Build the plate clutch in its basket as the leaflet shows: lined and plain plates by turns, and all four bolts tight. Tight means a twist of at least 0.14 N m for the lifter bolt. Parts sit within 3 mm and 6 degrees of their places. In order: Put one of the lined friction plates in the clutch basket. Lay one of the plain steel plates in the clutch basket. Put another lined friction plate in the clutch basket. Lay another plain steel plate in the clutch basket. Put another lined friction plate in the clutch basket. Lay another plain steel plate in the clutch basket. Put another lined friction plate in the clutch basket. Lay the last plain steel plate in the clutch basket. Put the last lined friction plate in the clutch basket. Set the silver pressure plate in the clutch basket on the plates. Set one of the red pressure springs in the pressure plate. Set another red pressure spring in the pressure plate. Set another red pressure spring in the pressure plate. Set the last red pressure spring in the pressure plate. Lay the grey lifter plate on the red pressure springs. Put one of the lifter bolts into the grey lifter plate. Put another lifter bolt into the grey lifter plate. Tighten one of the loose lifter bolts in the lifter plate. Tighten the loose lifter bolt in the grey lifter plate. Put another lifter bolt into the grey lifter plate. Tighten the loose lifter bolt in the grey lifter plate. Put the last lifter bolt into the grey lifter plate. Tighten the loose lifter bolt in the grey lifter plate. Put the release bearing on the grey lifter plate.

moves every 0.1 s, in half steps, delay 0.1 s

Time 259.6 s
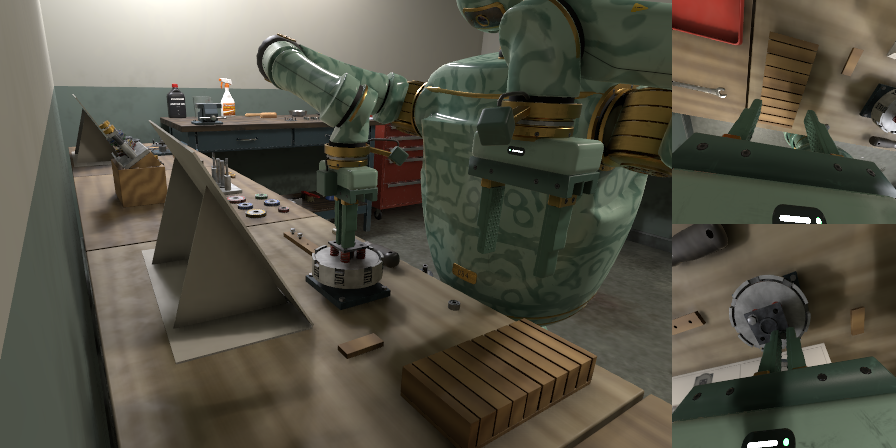C518 R505562416500600500535500406009e471490478 L548544355500600500448500585060e609500317

R500500500501622498500
R500500500501622498500
R500500500501622498500
R500500500501622498500e493528500
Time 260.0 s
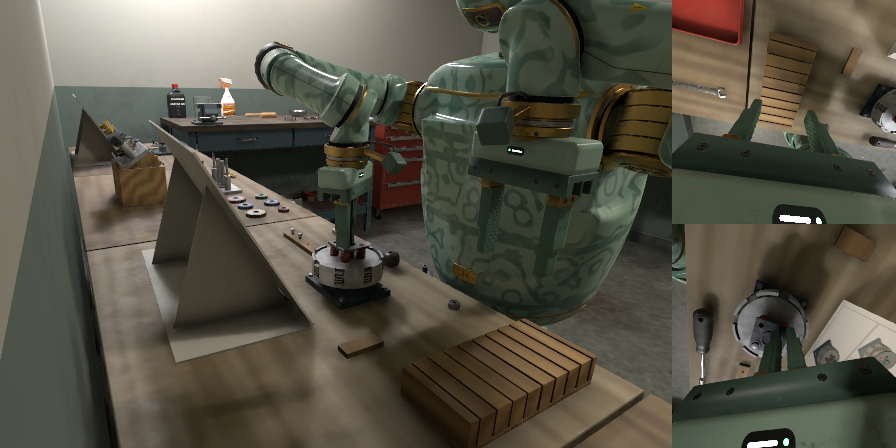C518 R505562416500600500450500414009e470493478 L548544355500600500448500586060e609500317

R500500500500622500500
R500500500500624500500
R500500500501624498500
R499500502501624498500
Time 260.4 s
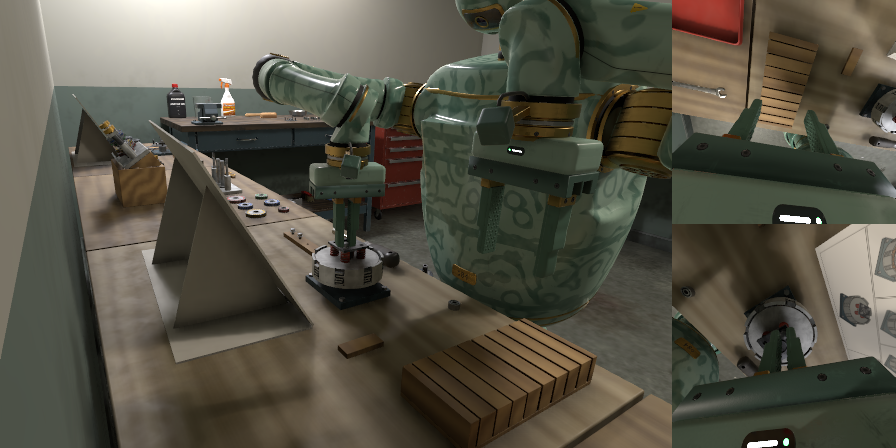C518 R505562416500600500401500485009e469498478 L548544355500600500448500585060e609500317

R497500501501622498500
R497500501501622498500
R497500501500622500500
R497500501500622500500
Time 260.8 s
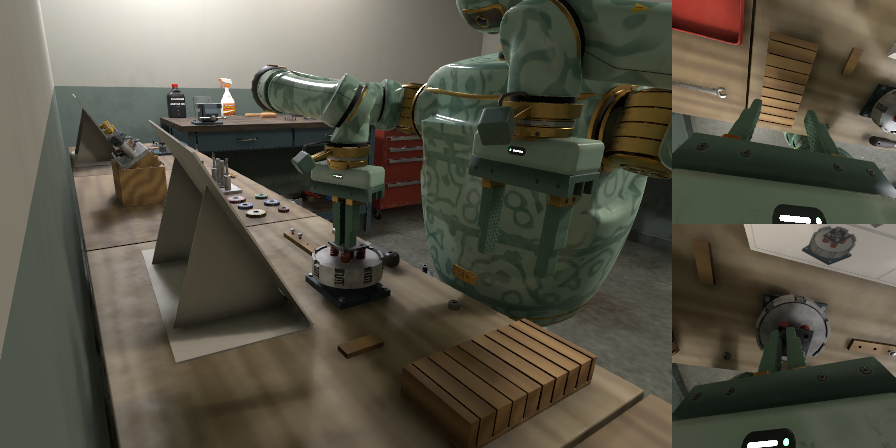C518 R505562416500600500426500567009e468504478 L548544355500600500448500585060e609500317

R497500501501624498500
R497500501501624498500
R497500501503622499500
R497500501503622499500
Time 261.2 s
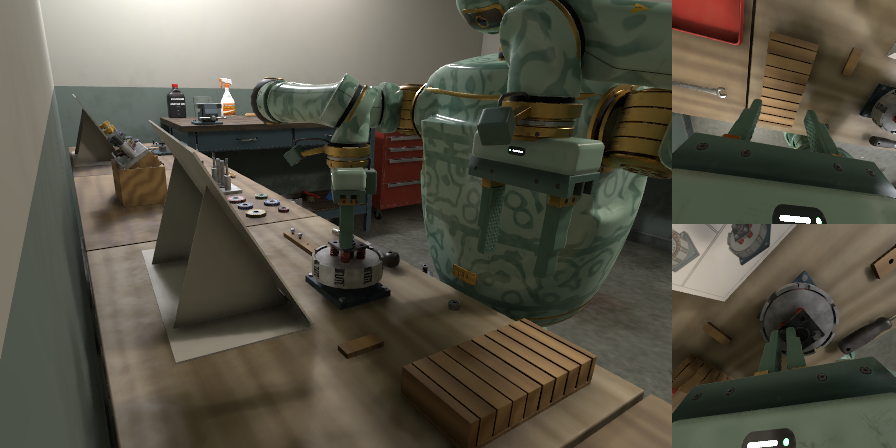C518 R505562416500600500505500600009e468510478 L548544355500600500448500585060e609500317

R496500502501624498500
R496500502500614500500
R496500502502574501500
hold
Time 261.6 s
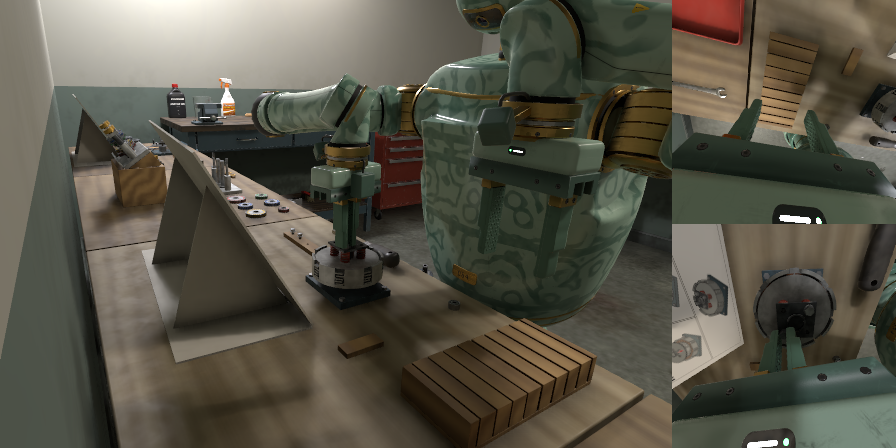C518 R505562416500600500577500563009e468516478 L548544355500600500448500585060e609500317

hold
hold
R499500502500500500500
hold
hold
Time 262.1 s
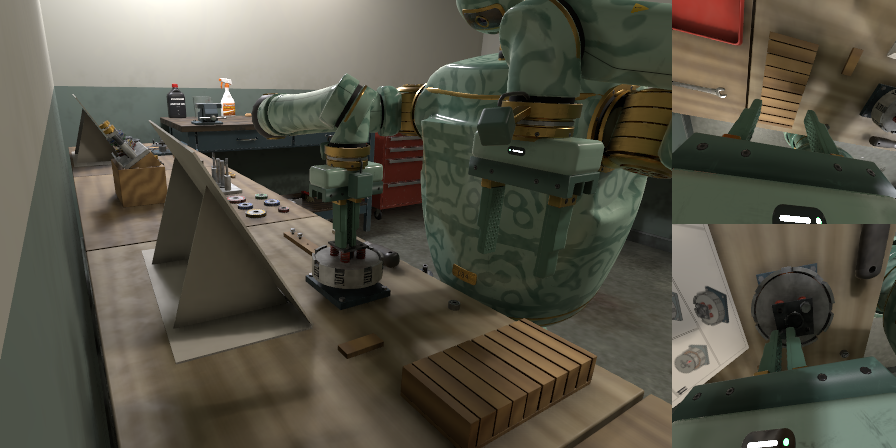C518 R505562416501600500581500558009e468517478 L548544355500600500448500585060e609500317

hold
R500500500500500500500
hold
hold
hold
R500500500500500500500
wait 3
R499500502500492500510
R498500503499482502508
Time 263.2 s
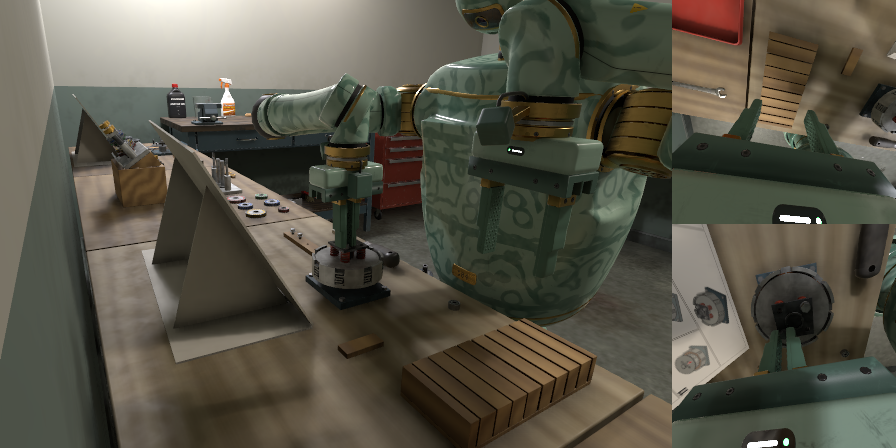C518 R505562416501600500582499558009e468517477 L548544355500600500448500586060e609500317

R498498503499456502500
R499498502499430502500
R500498500499404502500
R502498501499388502500
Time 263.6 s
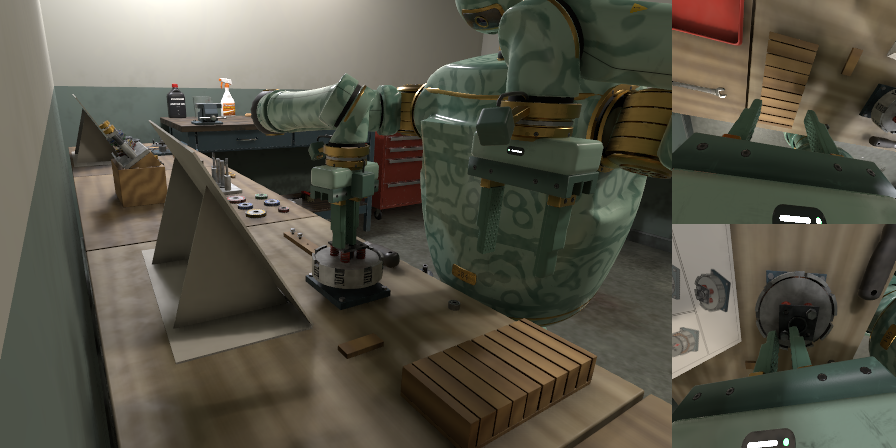C518 R505562416500600500561500580017e468514478 L548544355500600500448500585060e609500317

R502498501499380502500
R502500501499378502500
R500500500499376502500
R500498500499378502500
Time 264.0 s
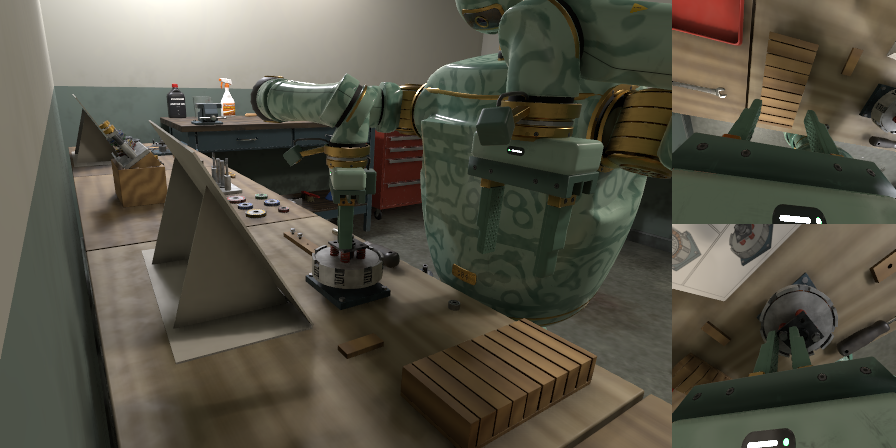C518 R505563416500600500481500598017e468508478 L548544355500600500448500585060e609500317

R500498500499378502500
R502498501499378502500
R502498501499378502500
R502498501499376502500
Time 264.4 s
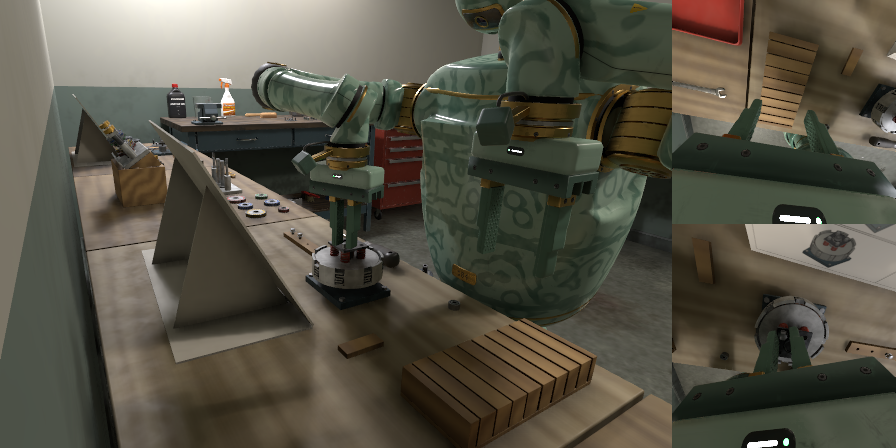C518 R505563416500600500412500547017e468502478 L548544355500600500448500585060e609500317

R500498500499378502500
R500500500499378502500
R502498501500378500500
R502498501500376500500
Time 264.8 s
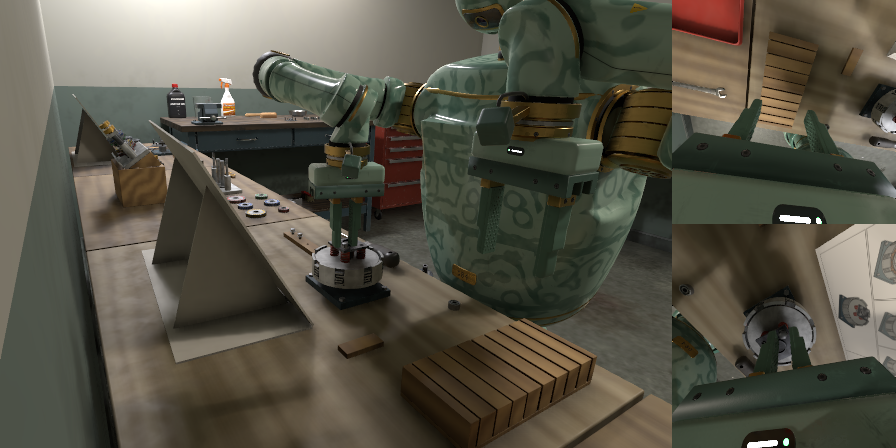C518 R505562416500600500408500461017e469497478 L548544355500600500448500585060e609500317

R500498500499376502500
R500500500499378502500
R502500501499378502500
R502498501499378502500
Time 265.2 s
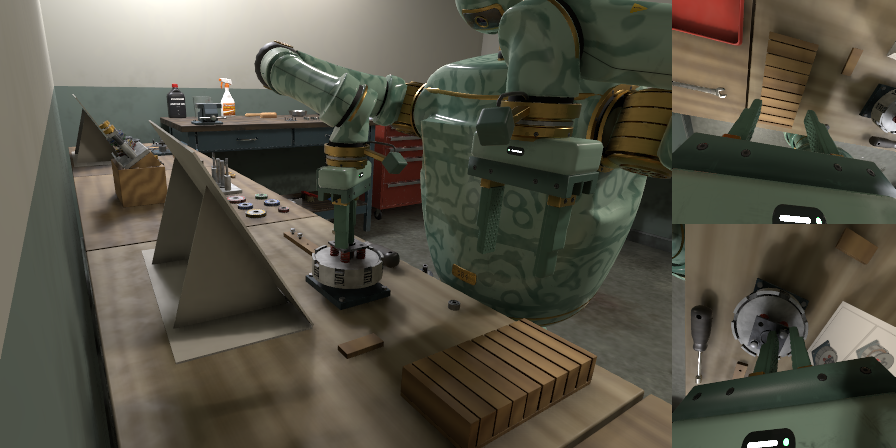C518 R505562416500600500473500404017e471492478 L548544355500600500448500585060e609500317

R502498501499378502500
R500498500499378502500
R500498500499378502500
R502500501500386500500
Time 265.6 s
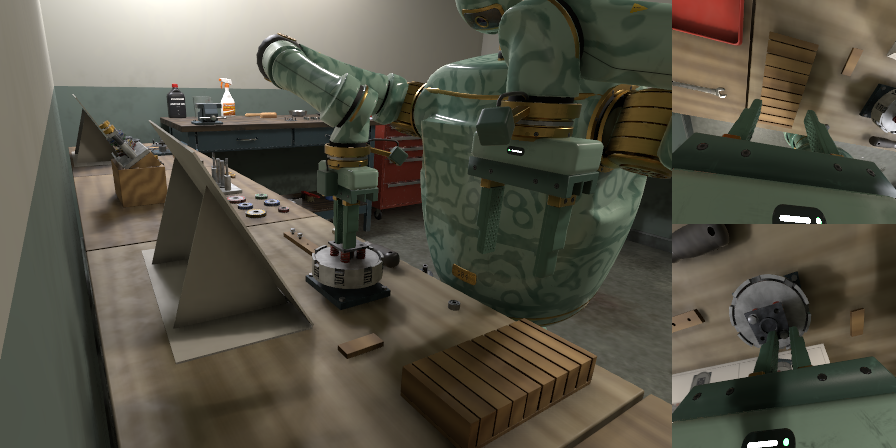C518 R505562416500600500557500418017e472489478 L548544355500600500448500585060e609500317

R502500501500426500500
hold
R500498500501496503500
hold
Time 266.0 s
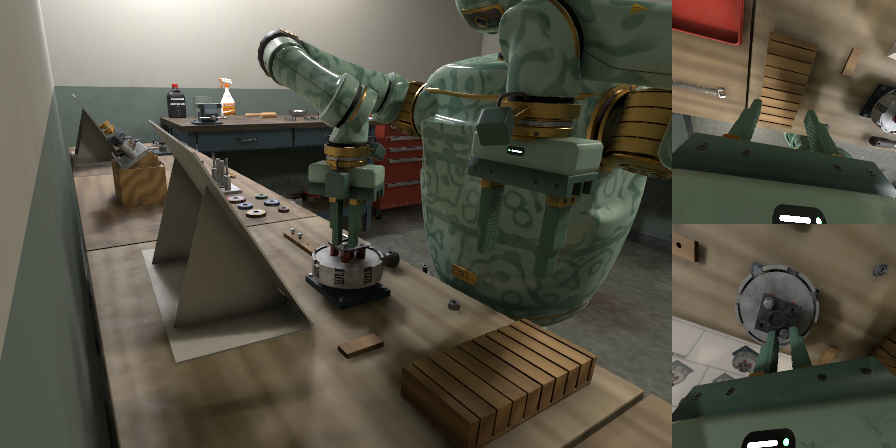C518 R505562416501600500591499460017e472488477 L548544355500600500448500585060e609500317

R502500501500500500500
R501500503
hold
R500498500500500500483
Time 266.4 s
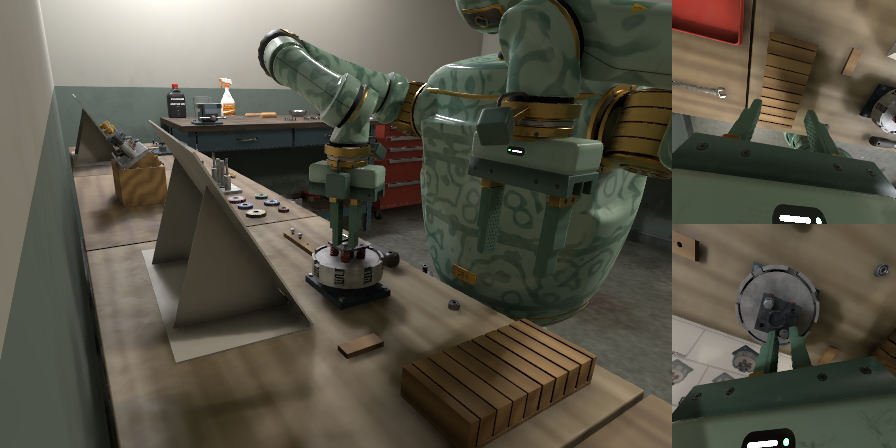C518 R505562416500600500592500460017e472487477 L548544355500600500448500585060e609500317

R500498500500506500500
R500500500500516500500
R500500500500542500500
R500500500500568500500
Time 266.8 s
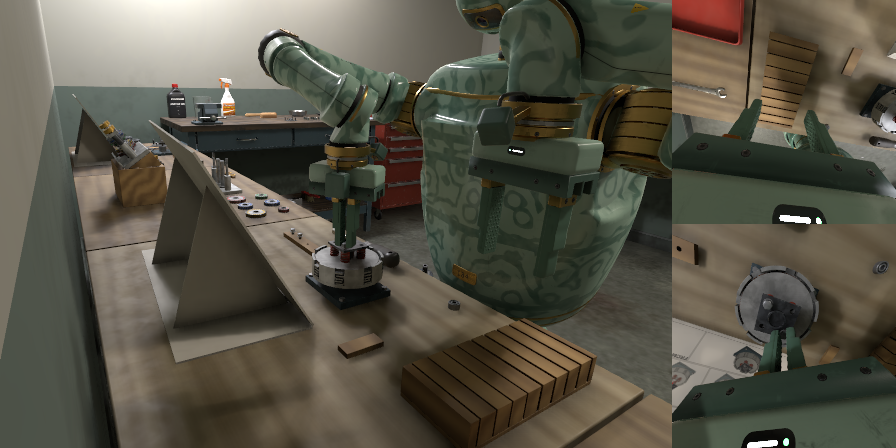C518 R505562416500600500589500455009e472488477 L548544355500600500448500585060e609500317

R499500502500594500500
R499500502501614498500
R499500502501622498500
R499500502501622498500
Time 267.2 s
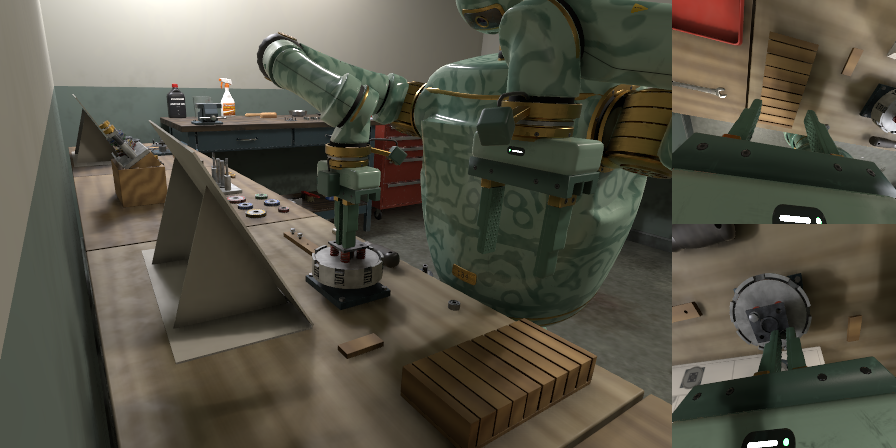C518 R505562416500600500545500411009e472490477 L548544355500600500448500585060e609500317

R499500502501622498500
R499498502501622498500
R499498502500624500500
R499498502500622500500
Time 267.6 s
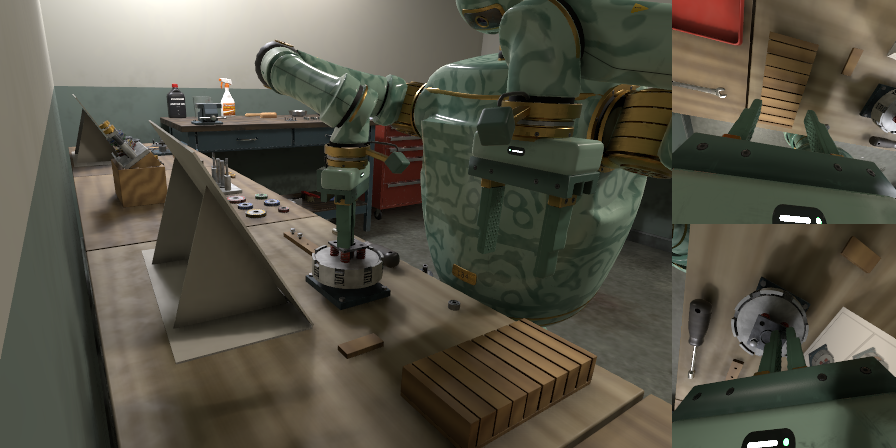C518 R505562416500600500459500409009e470493478 L548544355500600500448500585060e609500317

R499498502501622498500
R499498502501622498500
R499498502501624498500
R499498502501624498500
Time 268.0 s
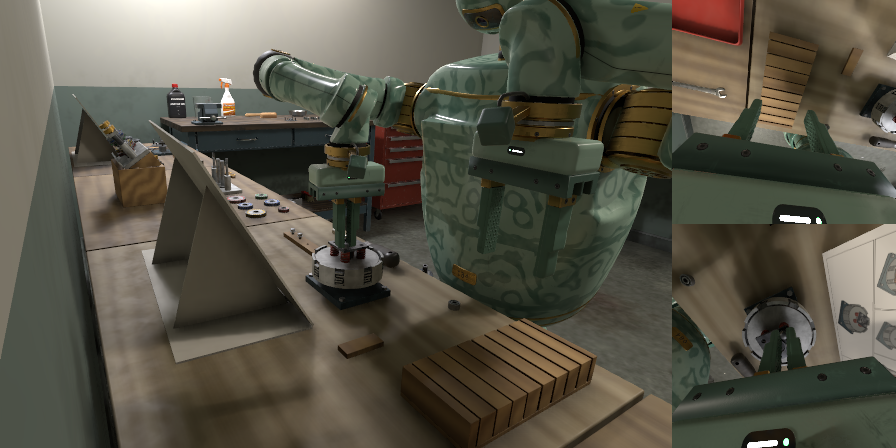C518 R505562416500600500404500474009e469497478 L548544355500600500448500585060e609500317

R499498502501622498500
R499498502503622499500
R499498502503624499500
R499498502500622500500e496534500
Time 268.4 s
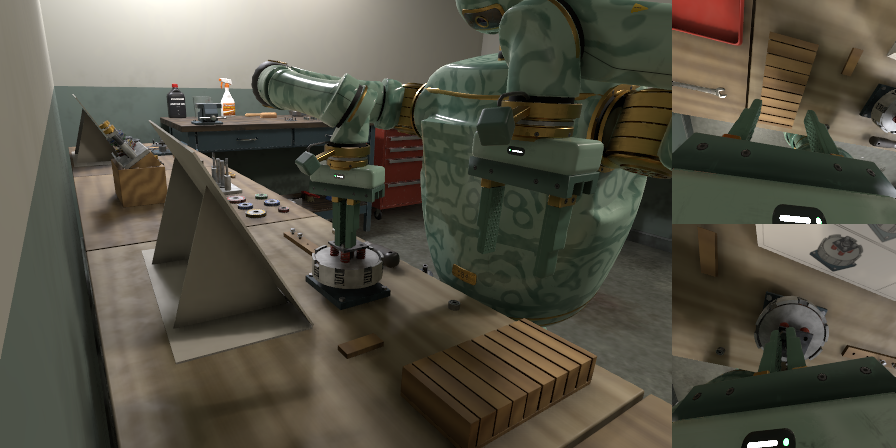C518 R505562416500600500419500559009e468502478 L548544355500600500448500585060e609500317

R499498502500622500500
R499498502501622498500
R499498502501624498500
R499498502501622498500
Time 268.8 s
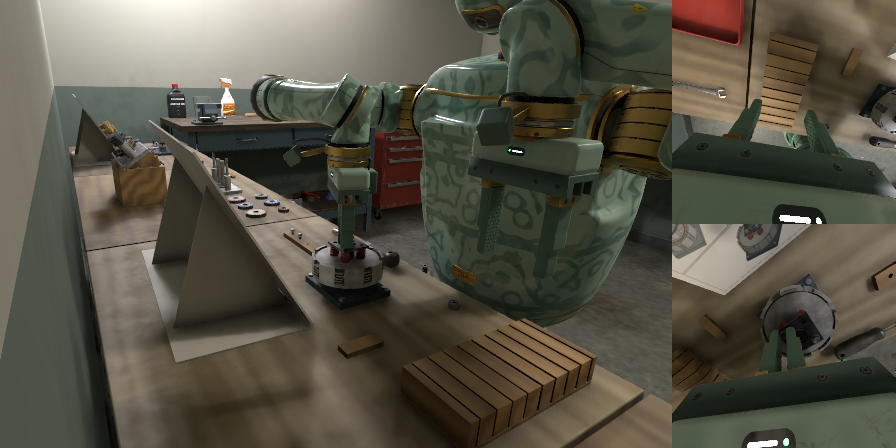C518 R505563416500600500495500600009e468509478 L548544355500600500448500585060e609501317

R499498502501622498500
R499498502501614498500
R499498502501574498500
hold
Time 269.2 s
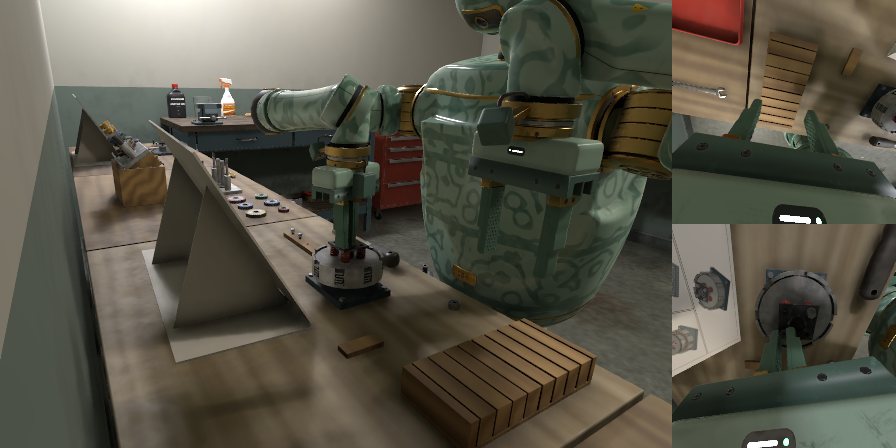C518 R505563416500600500573500569009e468515478 L548544355500600500448500585060e609501317

hold
hold
R500500500500500500500
hold
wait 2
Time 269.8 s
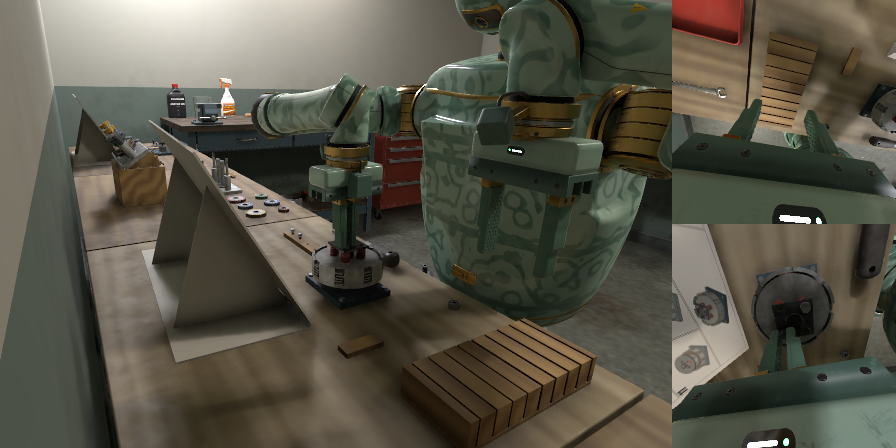C518 R505562416501600500581500558009e468517478 L548544355500600500448500586060e609501317

R500500500500500500500
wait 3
R499500502500492500510
R499498502499482502508
R499498502501458503500
R499498502499430502500
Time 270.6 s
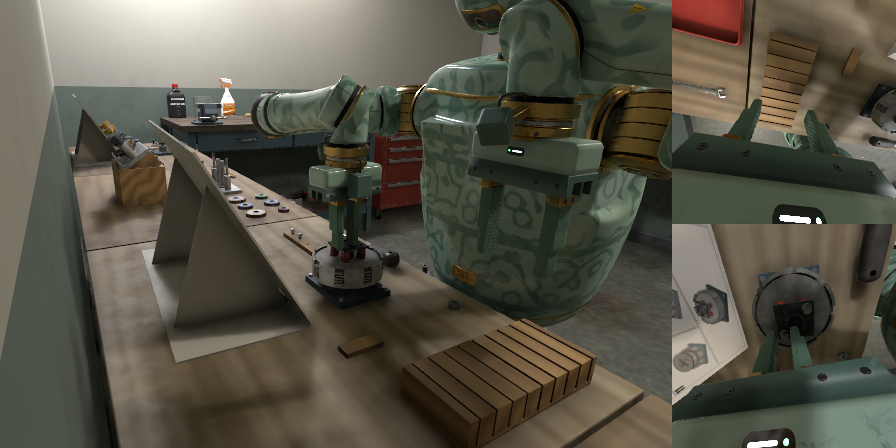C518 R505562416500600500578500563018e468516478 L548544355500600500448500585060e609501317

R500500500499404502500
R502500501499386502500
R502498501500380500500
R500498500500378500500
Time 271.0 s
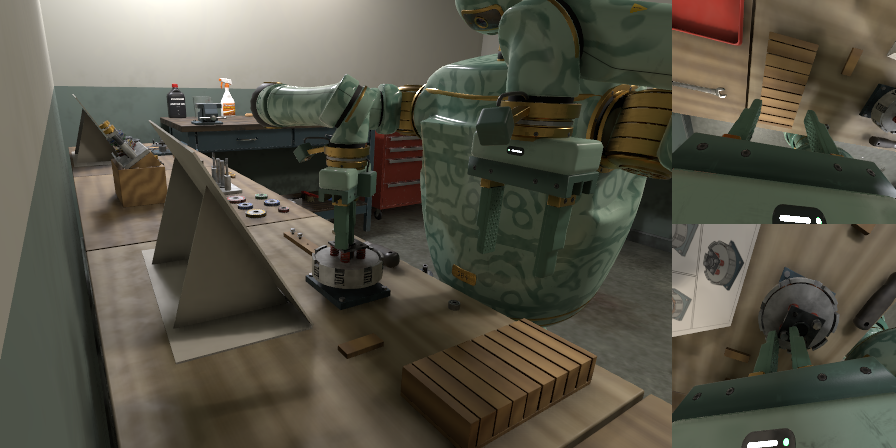C518 R505563416500600500525500597017e468511478 L548544355500600500448500585060e609501317

R500498500499378502500
R502498501499378502500
R502498501499378502500
R502498501499378502500
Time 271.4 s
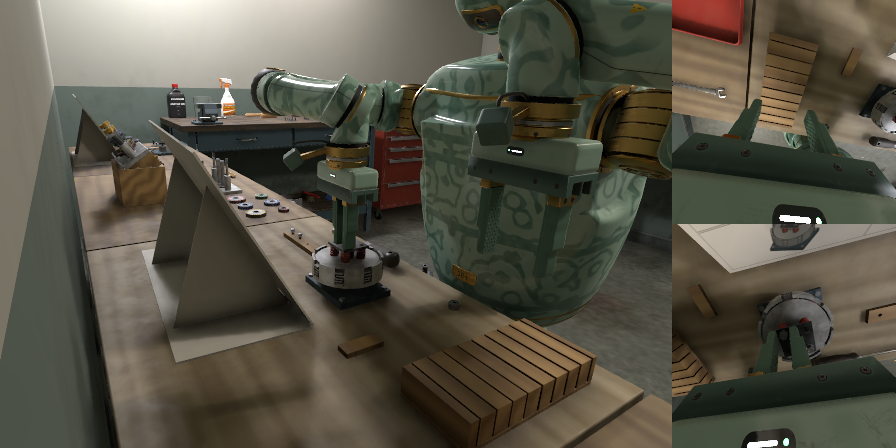C518 R505562416500600500440500580017e468504478 L548544355500600500448500585060e609501317

R502498501499376502500
R500498500499376502500
R500500500500378500500
R502500501500380500500
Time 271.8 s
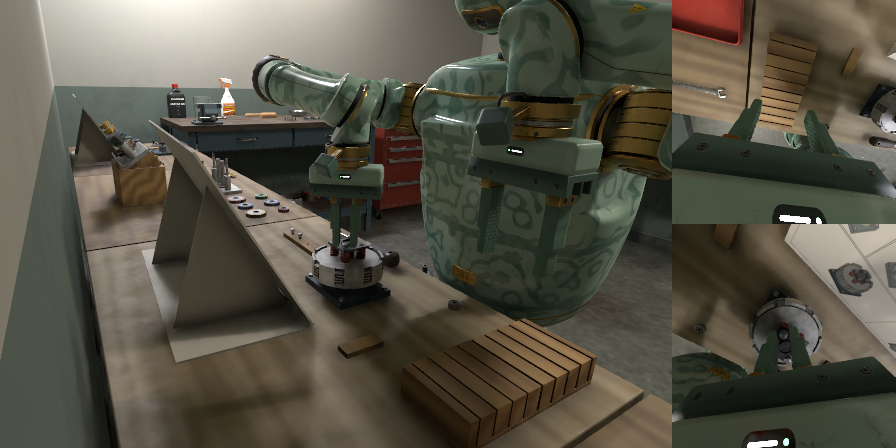C518 R505562416499600500400499504017e469498478 L548544355500600500448500585060e609501317

R502498501497378501500
R502498501497376501500
R500498500499376502500
R500498500499378502500
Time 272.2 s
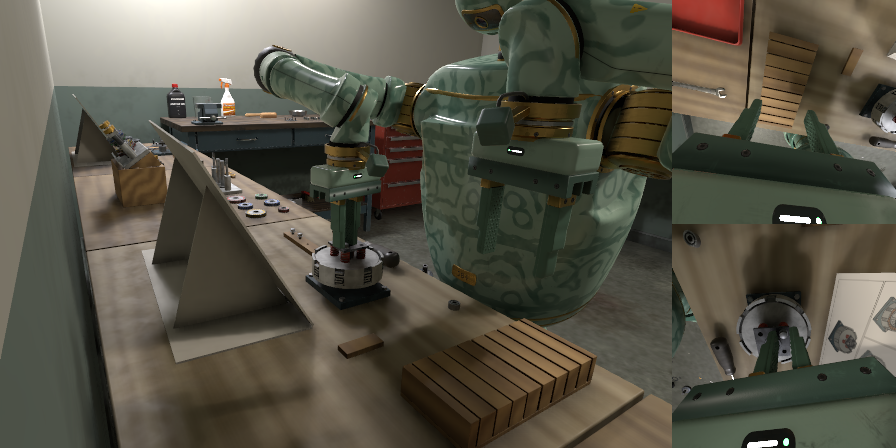C518 R505562416500600500434500425017e470494478 L548544355500600500448500585060e609501317

R502498501499378502500
R502500501499378502500
R500500500501378503500
R499498502501378503500
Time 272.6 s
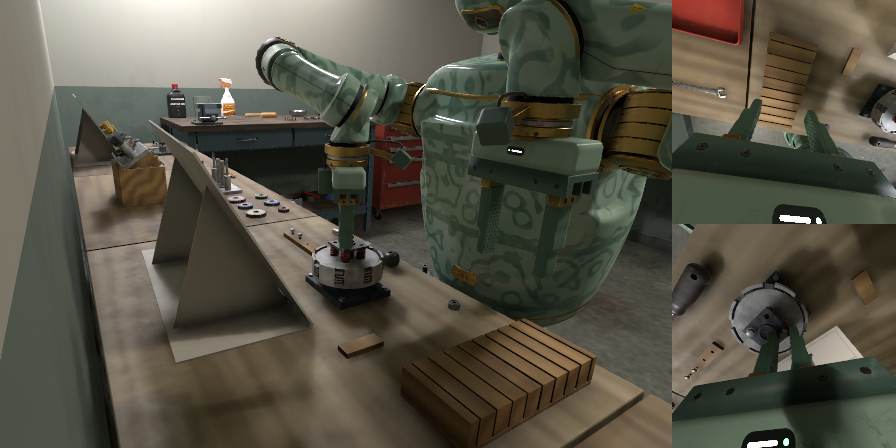C518 R505562416500600499516499401017e471491478 L548544355500600500448500585060e609501317

R502498501500378500500
R502500501500386500500
R500498500499426502500
R500498500499470502500
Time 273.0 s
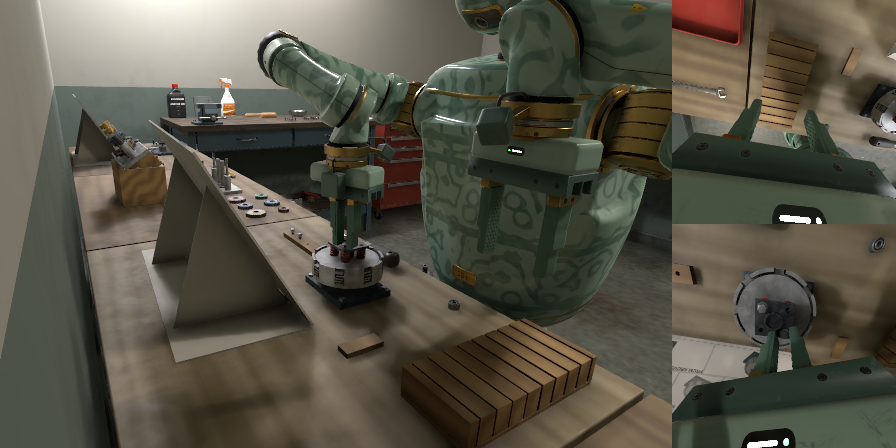C518 R505562416500600500586500448017e472488477 L548544355500600500448500585060e609501317

hold
hold
R502500501500508500483
R502500501501516498500
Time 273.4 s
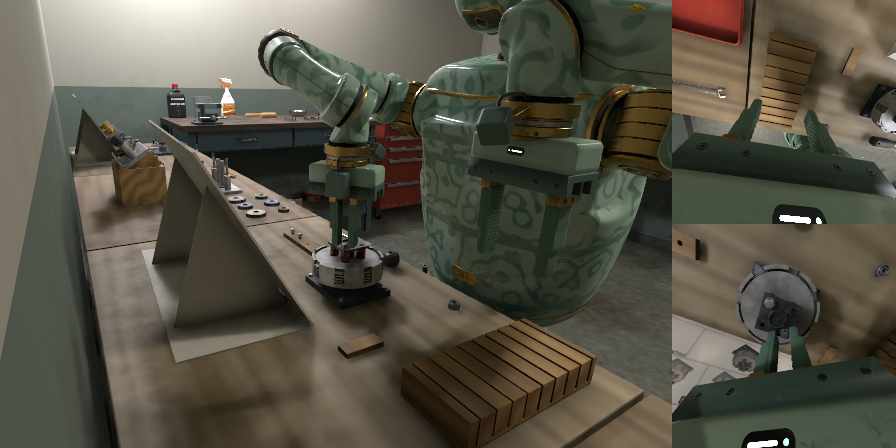C518 R505562416500600500592500460017e472487477 L548544355500600500448500585060e609501317

R499500502501540498500
R499500502500568500500
R499500502500596500500
R499500502501612498500
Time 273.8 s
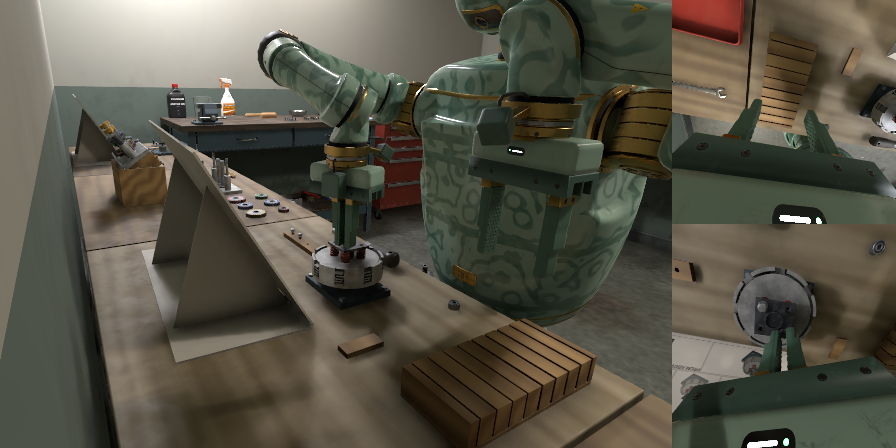C518 R505562416500600500577500436009e472488477 L548544355500600500448500585060e609501317

R499500502501618498500
R499500502501620498500
R500498500501622498500
R500498500501620498500
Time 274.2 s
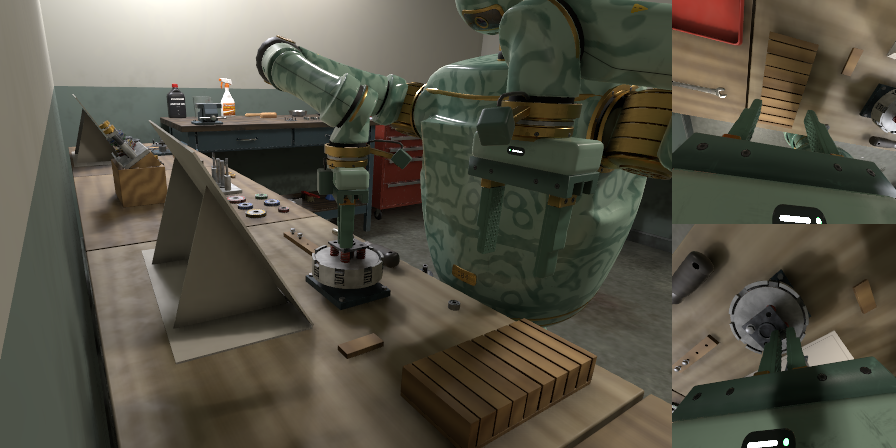C518 R505562416500600500505500400009e471491478 L548544355500600500448500585060e609501317

R500498500501620498500
R500498500500620500500
R500498500500620500500
R500498500500620500500
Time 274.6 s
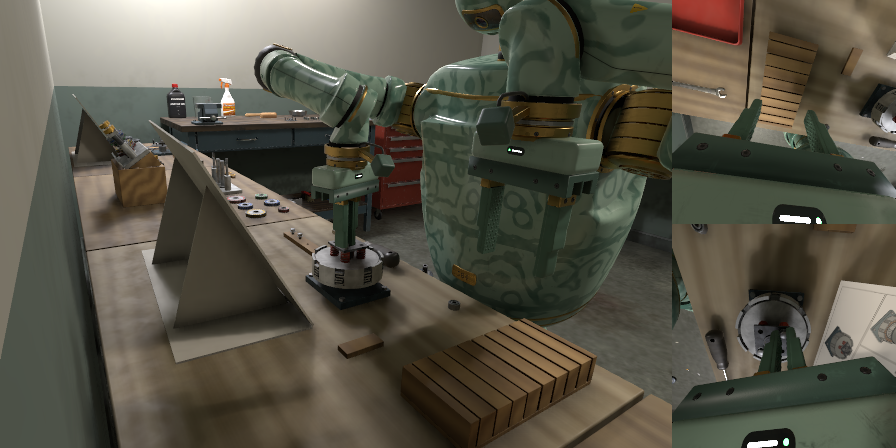C518 R505562416500600500426500432009e470495478 L548544355500600500448500585060e609501317

R500498500501620498500
R500498500501620498500
R498498499500620500500
R498498499500622500500
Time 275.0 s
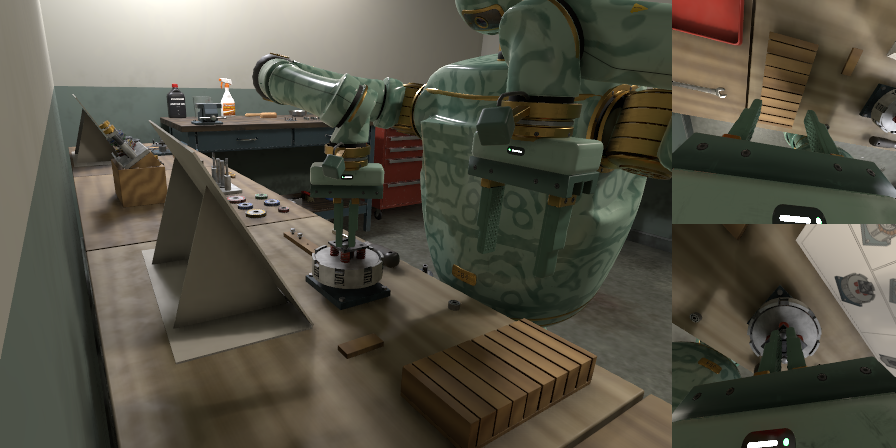C518 R505562416500600501401500512009e469499478 L548544355500600500448500585060e609501317

R497498501500620500500
R497498501500620500500
R497498501500620500500
R497498501501620498500
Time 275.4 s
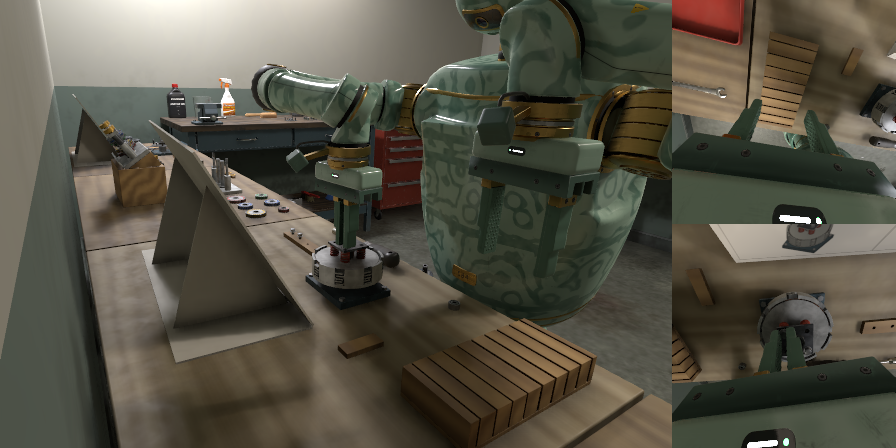C518 R505562416500600500446500584009e468504478 L548544355500600500448500585060e609501317

R497498501501620498500
R497500501500620500500e498536499
R496500502500620500500
R496500502501620498500
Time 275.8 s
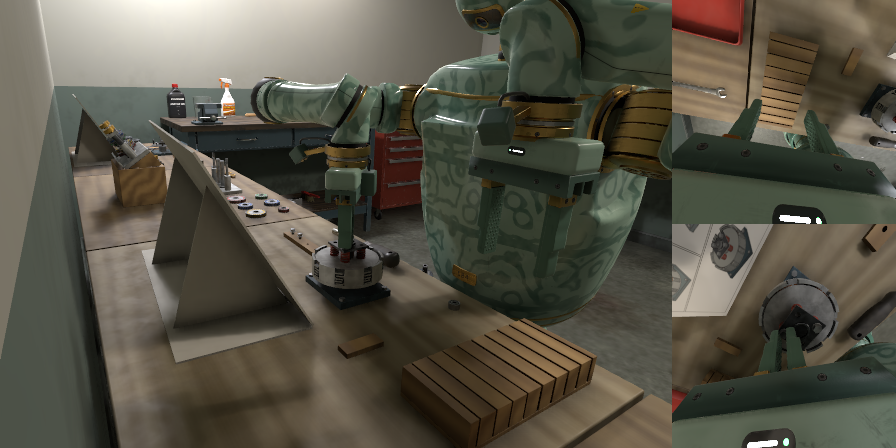C518 R505562416500600500529500596009e468510478 L548544355500600500448500585060e609501317

R496500502503620499500
R496500502503612499500
R496500502500574500500
R496498502500528500500
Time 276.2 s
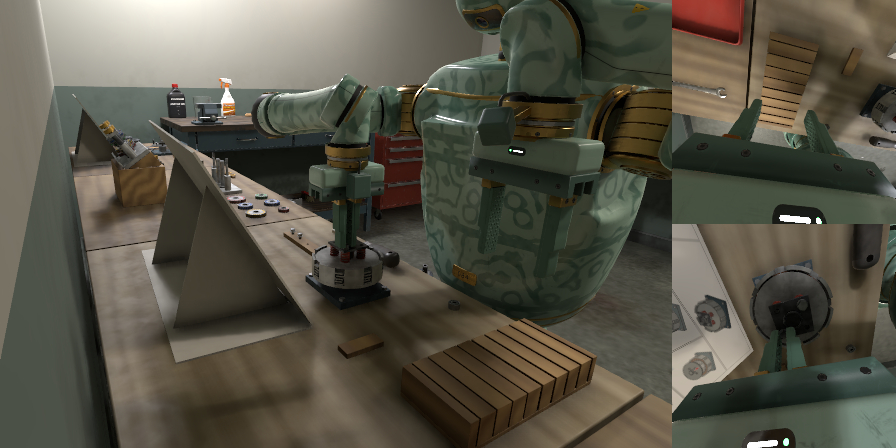C518 R505562416500600500591500541009e468517477 L548544355500600500448500585060e609501317

hold
R498498503502500501500
hold
hold
R499500502500500500500
